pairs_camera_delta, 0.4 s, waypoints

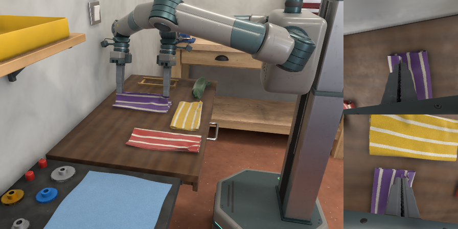R -24 -90 1198, -6 98 21, -21 19 -96, 2. L -229 -108 1234, -7 97 21, 20 -19 96, 3. Base. Camera 1333, 1 -89 -45

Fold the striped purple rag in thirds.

R: position x=+5 y=+11 z=+39 rotation rx=-5.4 ry=-0.5 rz=+1.0 grip=-2 | L: position x=+6 y=+10 z=+38 rotation rx=-5.5 ry=-0.6 rz=+1.1 grip=+1 | base forward=+0 left=+0 turn_left=+0.0
